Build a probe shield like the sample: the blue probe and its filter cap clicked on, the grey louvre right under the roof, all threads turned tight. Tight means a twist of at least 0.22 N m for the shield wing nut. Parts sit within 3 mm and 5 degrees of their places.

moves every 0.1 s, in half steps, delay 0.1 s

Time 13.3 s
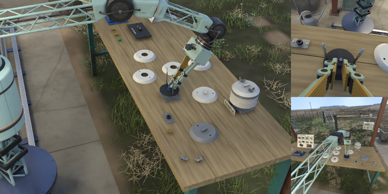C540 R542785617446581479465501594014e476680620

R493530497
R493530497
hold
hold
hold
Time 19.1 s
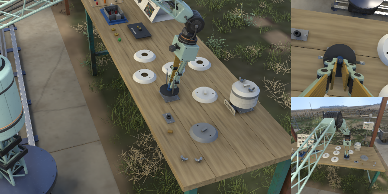C540 R540784617477597491465500594013e463635614

hold
R500512500
R500514498
R500516498
R500516498
hold
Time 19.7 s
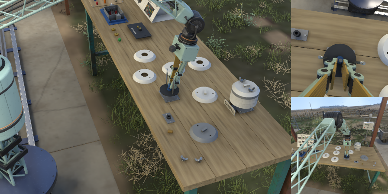C540 R540784617477597491465500594013e464635614

hold
R498518498
R498520498
R500522498
R500518498
hold
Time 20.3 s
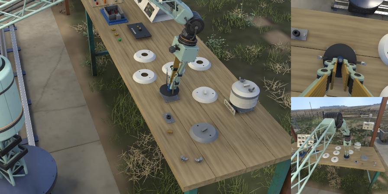C540 R540785617477597491465500594013e464636614

hold
R500514498
R500508498
R500502500
R500498500
hold
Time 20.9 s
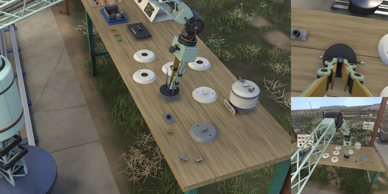C540 R540785617477597491465500594013e463635614

hold
R500498500500500500510
R500498500500500500507
hold
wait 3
R500498500
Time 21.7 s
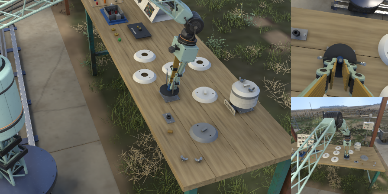C540 R540785617478597491465500594021e463635614

hold
R500492500
R500476500
R500452500501502496500
R500430500502504489500
R500414498501508484500
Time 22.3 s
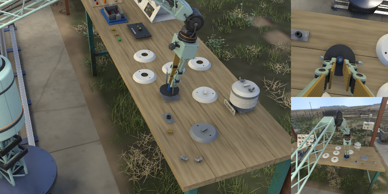C540 R540780617479597492466501594021e461630614

R500406500502510477500
R500410490503512473500
R495424464502512469500
R492448436502514467500
R487476413504514467500
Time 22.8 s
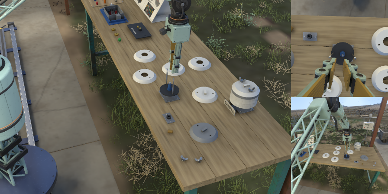C540 R540757614501600494475506597021e444603610

R486492399504512467500
R485500393502512469500
R485498393502512469500
R485498393502514469500
R485502393500514467500
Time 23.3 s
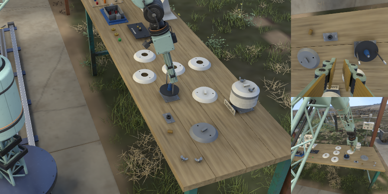C540 R536754587531595496489508599021e430587594

R486506397500514467500
R488524407502514467500
R493554422502512467500
R496578429500514467500
R496592450500514467500
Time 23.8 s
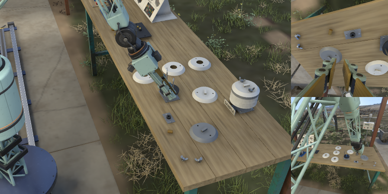C540 R533759562558581493504506600021e428587578

R497594462500514469500
R495590466501512471500
R497580472499510474500
R498566478500510480500
R499554484499508484500
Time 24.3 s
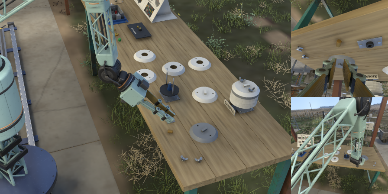C540 R531782550576563487516501599021e447612566

R498540490
R499528496
hold
R500504500500500500500
hold
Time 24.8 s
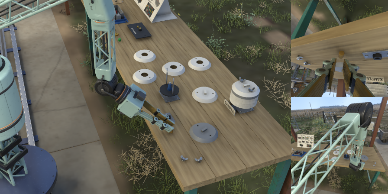C540 R531791548580557484520500598021e455625564

hold
R500510502500500500513
R500522502
R502524502
R500518500
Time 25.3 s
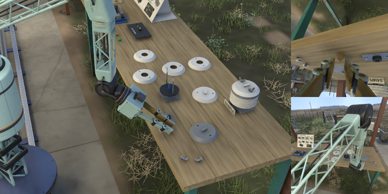C540 R531794548580557484520500598034e456628563

hold
R500504500
hold
hold
R500500500500500500466
hold
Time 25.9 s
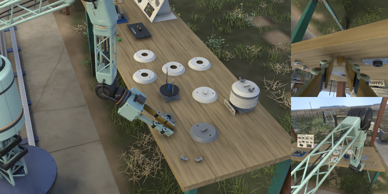C540 R531796548580557484520500598034e457630563

hold
hold
hold
hold
R500490500
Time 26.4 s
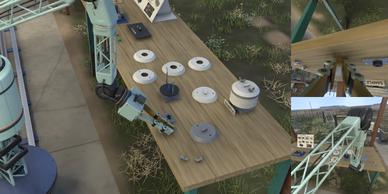C540 R531796548581557484520500598015e457630563

R500474500500500502500
R500456500500498510500
R500438500500496520500
R500422500499494529500
R498414500499492535500
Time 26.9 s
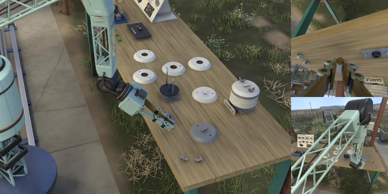C540 R531788548577562485518502598014e451619565

R498412500497492535500
R500410500499492535500
R500412502499492535500
R502418510497490537500
R503430528497490537500
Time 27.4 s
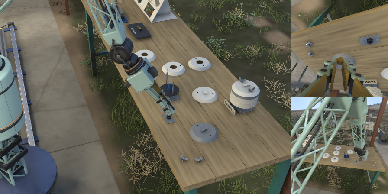C540 R531764548556582488509508599014e430591571

R509456555497492537500
R514480571497492535500
R517496588497490535500
R517502597497490535500
R517504599499490535500
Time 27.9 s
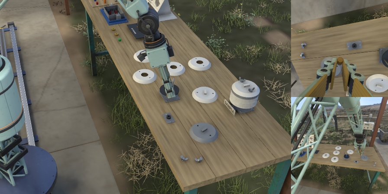C540 R533753564526596490497512599014e429587583

R517506599499490535500
R517506599499490535500
R518506601499492535500
R517506599499492537500
R515506599499490537500
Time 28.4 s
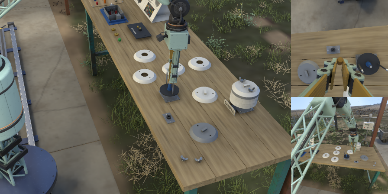C540 R537753590495599487484512598014e444602600

R515508597499490535500
R514512591498492533500
R511524569500492533500
R509540547500492531500
R504552530499494529500
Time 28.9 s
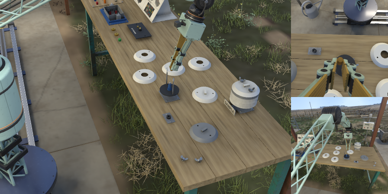C540 R541754613466592483473508596014e461631615

R501560516499494525500
R499566504498494523500
R498566500500496520500
R500562500500496518500
R500550498
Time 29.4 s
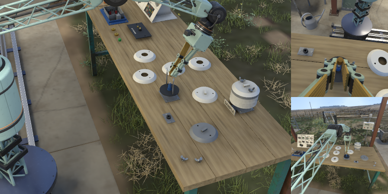C540 R541767617447583480467502594014e473664619

R498536498
R500520500500500500500
hold
R500504500
hold
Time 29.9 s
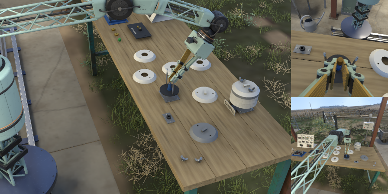C540 R541775617443580479465500594014e476677620

hold
R500506498
R498510498
R498508498
hold
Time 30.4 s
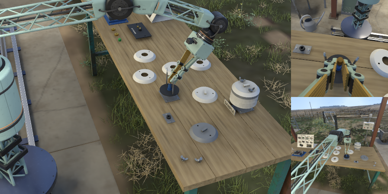C540 R541776617443580479466500594014e476677620

hold
R502502500
hold
R500504502
R500506502
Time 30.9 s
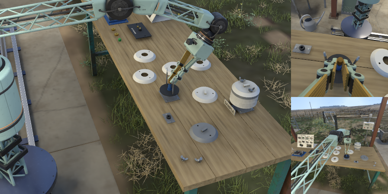C540 R541777617443580479465500594014e476677620

R500508500
R500506498
hold
R500500500
hold
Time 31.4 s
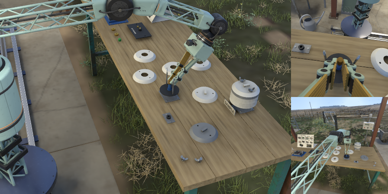C540 R541778617443580479466500594014e476678620

hold
R500504500
R500506500
R500508500
R498508500
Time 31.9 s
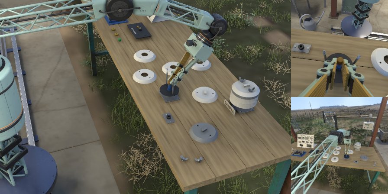C540 R541779617443580479465500594014e476678620

R498510500
R498514498
R498516498
R498518498
hold
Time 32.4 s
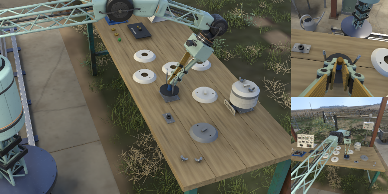C540 R541779617443579479465500594014e476680620

hold
R498518498
R498520498
hold
hold
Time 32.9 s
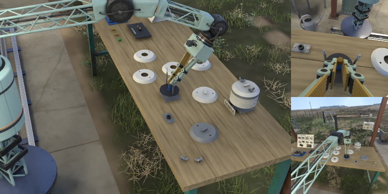C540 R541779617443579479466500594014e476681620

R498514498
R498508498
R500502500
R500498500
hold
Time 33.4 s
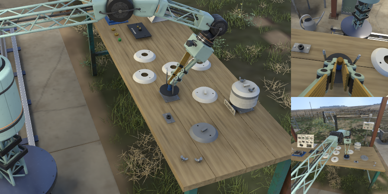C540 R541779617443580479465500594014e476679620

hold
R500498500500500500510
hold
hold
hold
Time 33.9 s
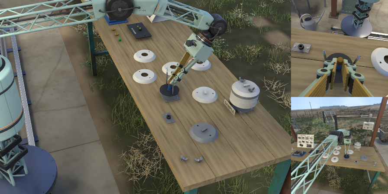C540 R541779617444580479465500594016e476678620

R500500500
hold
R500490500
R500474500
R500452500501500496500
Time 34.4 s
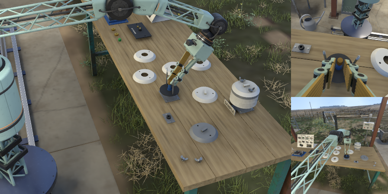C540 R541777617444580479465500594025e476677620

R502432500502500491500
R499418504506500487500
R495424515507500482500
R490430524506500480500
R483448548508500478500
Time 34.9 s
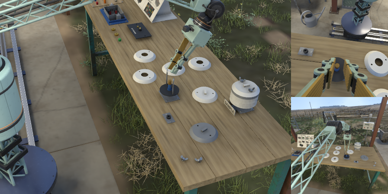C540 R540759619452586482465501594025e470653619

R473472579510500478500
R464496599510500478500
R463514601508500476500
R466538588510500476500
R472566575512500475500
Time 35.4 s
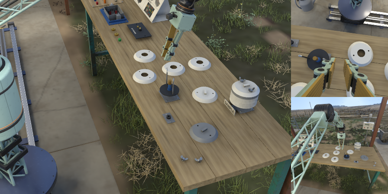C540 R531757641472595488465502594025e455623628

R479586559512502477500
R480592555512502477500
R481588550510500478500
R482580546510500480500
R487570539509500482500
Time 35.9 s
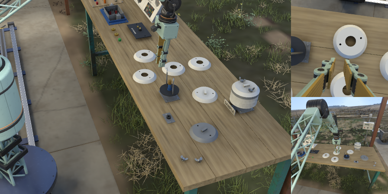C540 R525780657491599495465501594025e449616636

R489556529508500486500
R492542520506500491500
R498530509
R500518502502500498500
hold
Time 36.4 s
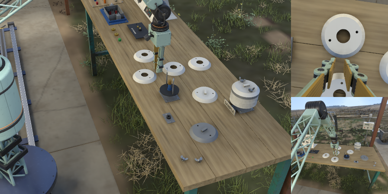C540 R523792663500600499465500594025e449618640

R500502500
hold
hold
hold
R498514500500500500535
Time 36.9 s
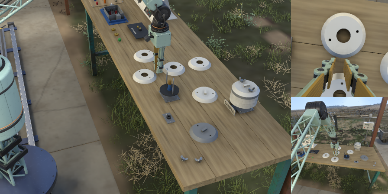C540 R523793663500600500465500594025e449619640

R494526499
R480524494
R463508487
R445500480
R434500476
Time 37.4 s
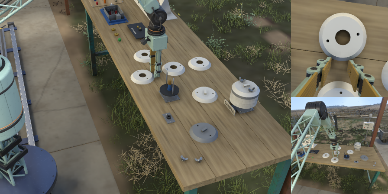C540 R517796661500600500465500594055e449619640

R432500475
R441500477
R452500483
R463502487
R473502489
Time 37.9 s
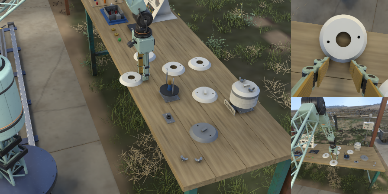C540 R501796655501600500465500594060e444610638

R480502492
R489500496
hold
hold
hold
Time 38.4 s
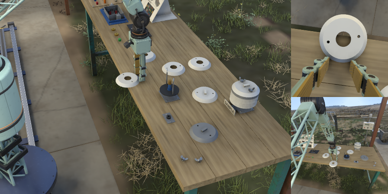C540 R498796654500600500465500594060e443609637

R496488499500500500540
R485478495500500500540
R463482487500500500540
R443494480500500502540
R432500475500500502540
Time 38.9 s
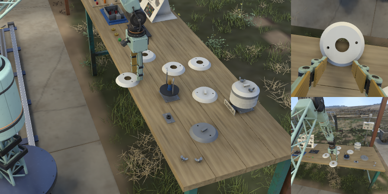C540 R492794652500600500465500594078e440605636

R430500473500500500540
R439510477500500502540
R452516483498500502534
R469524488
R480528494
